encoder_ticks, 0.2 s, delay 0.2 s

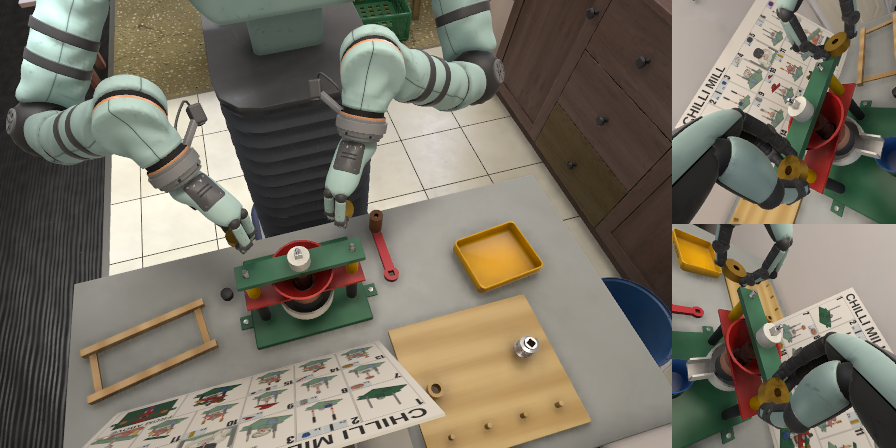R joints 27 40 -21 126 77 -102 45, 422 -158 222, 0 0 -100, 80 60 0, 21, tips 13 21 104, 17 56 105, 3 55 105. L joints 39 16 -39 117 61 -116 68, 418 -1 220, 1 0 -100, -85 53 -1, 21, tips 12 -21 104, 18 -54 106, 3 -55 105. Torso joints 313. Base. Camera 754 -84 734, -51 11 -85, 25 97 -3
2351,2504,1810,3478,2927,886,2563,21,13,21,104,17,56,105,3,55,105,2491,2234,1608,3384,2741,727,2827,21,12,-21,104,18,-54,106,3,-55,105,313,0,0,2048

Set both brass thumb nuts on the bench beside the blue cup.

2191,2468,1777,3519,2754,977,2508,7,14,37,100,17,45,102,4,51,104,2381,2264,1508,3406,2584,856,2798,6,14,-38,99,18,-42,102,4,-49,103,314,0,0,2048
